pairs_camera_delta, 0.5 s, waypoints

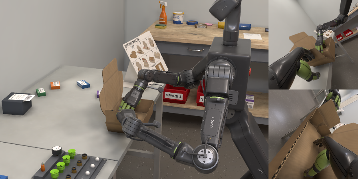R -28 134 1964, -33 84 42, -33 32 -89, 96, tips 14 -13 122, 21 105 125, 4 106 125, -13 107 122, -28 104 102. L -24 159 1695, -11 54 83, 12 84 -53, 53, tips 15 -12 125, 21 -79 126, 4 -80 125, -12 -81 122, -27 -82 110. Base. Camera 1704, 1 -93 -36

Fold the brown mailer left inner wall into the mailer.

R: position x=+2 y=+11 z=+7 rotation rx=+0.6 ry=+0.2 rz=-1.0 grip=-8 thumb thumb_x=+5 thumb_y=+5 thumb_z=+2 index index_x=+2 index_y=-14 index_z=+3 middle middle_x=+0 middle_y=+0 middle_z=+0 ring ring_x=+0 ring_y=+0 ring_z=+0 little little_x=+0 little_y=-1 little_z=+1 | L: position x=-14 y=-23 z=+29 rotation rx=+3.0 ry=+14.4 rz=+5.6 grip=-1 thumb thumb_x=+0 thumb_y=-1 thumb_z=+0 index index_x=+0 index_y=-2 index_z=+0 middle middle_x=+0 middle_y=-2 middle_z=+0 ring ring_x=+0 ring_y=+0 ring_z=+0 little little_x=+0 little_y=-1 little_z=+0 | base forward=+0 left=+0 turn_left=+0.0
